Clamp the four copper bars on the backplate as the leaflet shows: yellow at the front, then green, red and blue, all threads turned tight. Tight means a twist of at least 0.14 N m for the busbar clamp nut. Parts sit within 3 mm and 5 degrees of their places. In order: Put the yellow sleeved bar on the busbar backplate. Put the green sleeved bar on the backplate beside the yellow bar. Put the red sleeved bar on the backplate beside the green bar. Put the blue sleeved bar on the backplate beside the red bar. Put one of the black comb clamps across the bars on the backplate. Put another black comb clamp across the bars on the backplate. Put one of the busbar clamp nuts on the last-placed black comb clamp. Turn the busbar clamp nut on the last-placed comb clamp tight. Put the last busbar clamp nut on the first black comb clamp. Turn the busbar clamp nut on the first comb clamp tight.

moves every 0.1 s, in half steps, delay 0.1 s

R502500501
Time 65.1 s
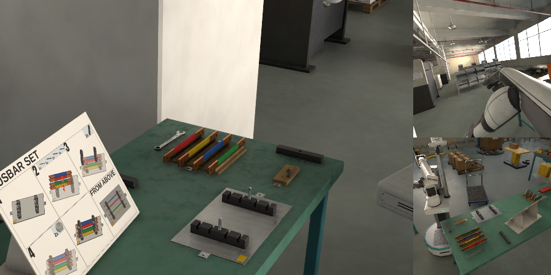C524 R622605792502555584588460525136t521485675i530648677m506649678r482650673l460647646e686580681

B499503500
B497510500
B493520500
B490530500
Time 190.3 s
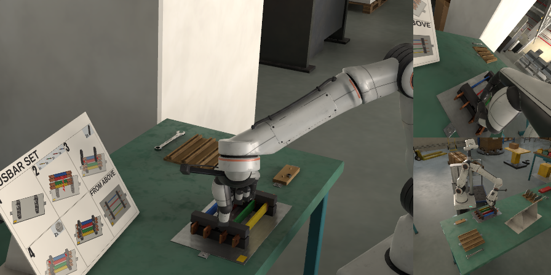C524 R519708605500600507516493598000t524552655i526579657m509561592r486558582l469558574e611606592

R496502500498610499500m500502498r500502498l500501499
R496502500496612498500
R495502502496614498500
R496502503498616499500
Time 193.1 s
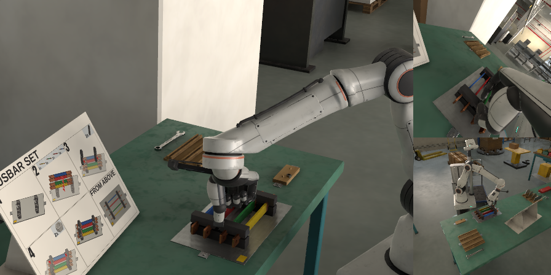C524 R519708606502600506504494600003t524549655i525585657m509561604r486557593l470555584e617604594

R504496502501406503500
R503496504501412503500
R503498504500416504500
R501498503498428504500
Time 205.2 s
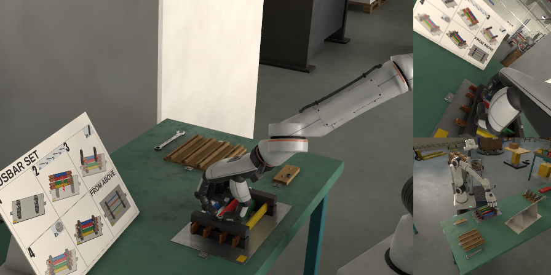C524 R518709607496600504414494551003t524549654i526585657m509561605r486557594l470556585e644599601

Ri499500500
Rt500502500i499498500
R502500501t501505500i500496500
R502502501i500495500
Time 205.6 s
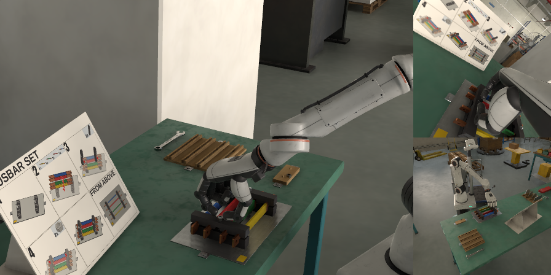C524 R518709607495600504415493552002t524550654i525584656m509561605r486557594l470556585e644599601

R502502501t500504500i500495500
Rt500498500i500495500
Rt500498500i501495500
R501502503498502499500t500500499i500499499
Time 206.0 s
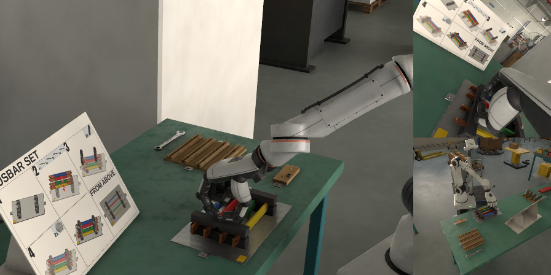C524 R518709607495600504415493551000t524552655i526580657m509561605r486557594l470556585e644599601

R502502501498504499500t501503499i501498498m500501499r500500498l500500498
R503502499500508500500t500505499i500498498m500500496r500500496l500500496
R503500499500522500500t501504499m500500495r500500496
R504500500500536500500i500497499m500500495r500500496l501501496
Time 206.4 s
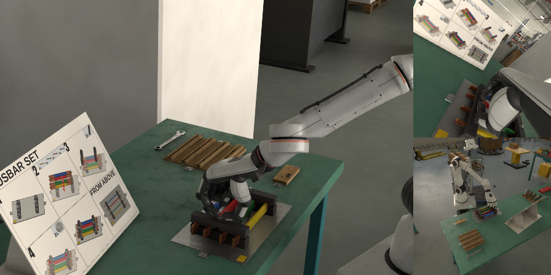C524 R518709607495600504417494556000t524552654i526579656m509562602r486557591l470556582e642599601

R504500500500556500500m500500496r500500496l501501497
R504500497500574500500m500500496r500501496l500501497
R503502495501586498500
R500502496501594498500t500505498i501495498m500501497r500501497l500501497
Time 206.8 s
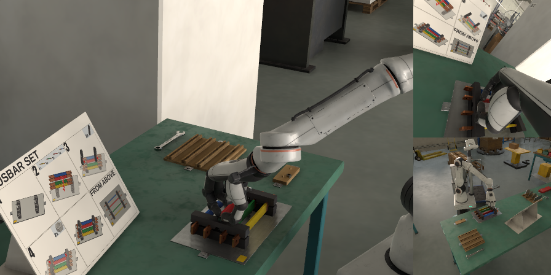C524 R519709607496600505452493588000t524552655i526579657m509562597r486558586l470557578e629601597

R500502496501598498500m500501496r500501497
R497502496499602497500t501506497i501494497r500501496l501501497
R496502498499604497500m500501496l500501497
R496502498499608497500m500501497r499501497
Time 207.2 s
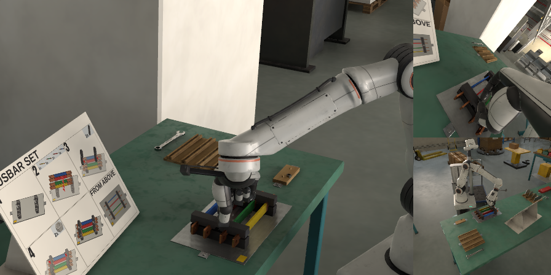C524 R520709605501600507526493596000t524552655i526579657m509563592r486559583l470558575e605609591

R496502500498612499500
R495502502498614499500m500500499r499502498l500501499
R495502502498614499500
R495502504497614501500
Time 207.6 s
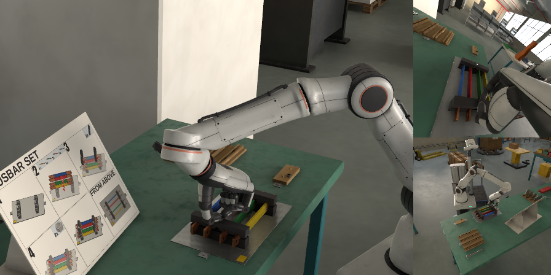C524 R519709604505600505585493553000t523552655i526579657m509564590r485560580l469559573e589618593

R497502505496606500500
R499502506496590500500
R502502505497572501500
R502500505497558501500
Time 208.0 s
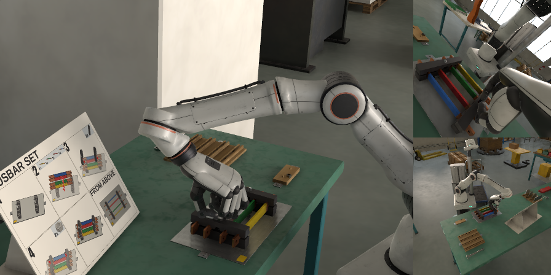C524 R518709603507600499597493478000t523552654i526579657m509564590r485561580l468560572e581625603

R503500504497540501500
R504500505499520502500
hold
hold
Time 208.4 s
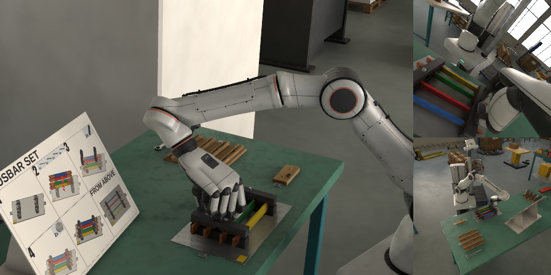C524 R518709603507600497585493448000t523551654i526579657m509564590r485561580l468560572e583624607

R504500505499496502500t502505498i501495498
R504500505499492502500t501502499i501498499
R504498505500486500500t500499500i500501500
R504498505500478500500
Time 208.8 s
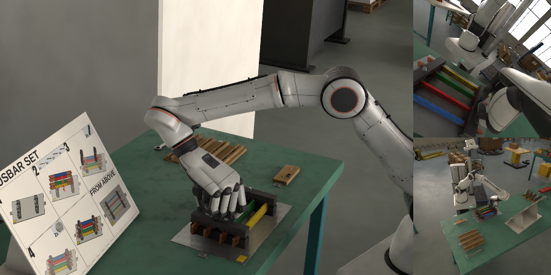C524 R518709604506600497588493452000t523551654i526579657m509564590r485561580l468560572e582624607

R502496501500460500500t500498500i499502500
R501494498500440500500t500497500i499504500m500500502r500499501l500499501
R502496496503420499500t501498500m500499507r500499502l501497504
R505498498503400499500i500503500m500498510r500497509l500498504
